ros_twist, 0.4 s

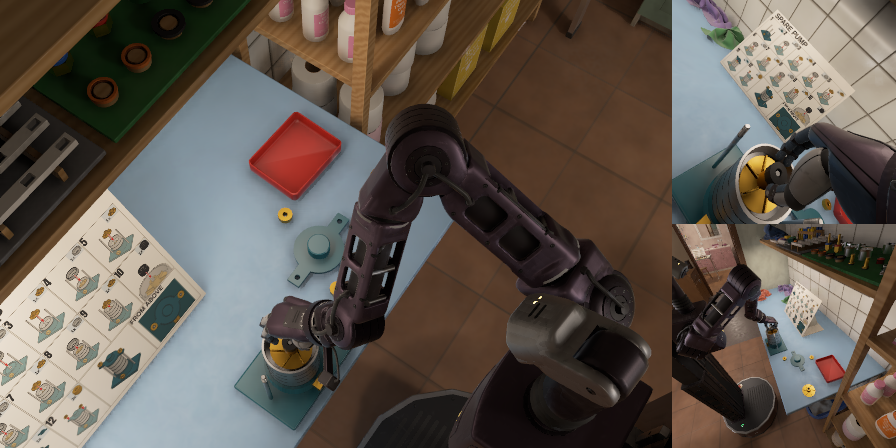R 395 64 165, 1 1 -100, 96 26 1, 29, tips 12 19 104, 20 60 105, 6 61 106, -8 34 53, -18 32 49. Base. Camera 160 277 1305, 24 -33 -91, -81 -59 1

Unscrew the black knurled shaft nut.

twist: {linear: {x: -0.003, y: -0.002, z: -0.001}, angular: {x: -0.01, y: 0.00, z: -1.32}}
gripper: {position: 0.029}
thumb: {thumb_x: 0.000, thumb_y: 0.000, thumb_z: 0.000}
index: {index_x: 0.000, index_y: 0.000, index_z: 0.000}
middle: {middle_x: 0.000, middle_y: 0.000, middle_z: 0.000}
ring: {ring_x: 0.000, ring_y: 0.000, ring_z: 0.005}
little: {little_x: -0.001, little_y: 0.000, little_z: 0.003}
cmd_vel: {linear: {x: 0.000, y: 0.000}, angular: {z: 0.000}}
